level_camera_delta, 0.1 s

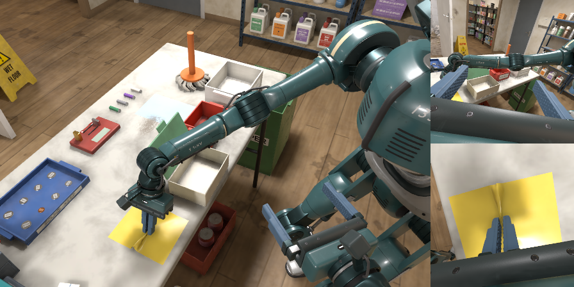R -174 789 448, -13 94 -30, -90 1 44, 6. L 146 466 317, -37 7 92, 93 0 38, 110. Camera 1564, 0 72 70, 100 -1 0

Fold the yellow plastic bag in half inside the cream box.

R501506501500500499501 L499500500500500500500
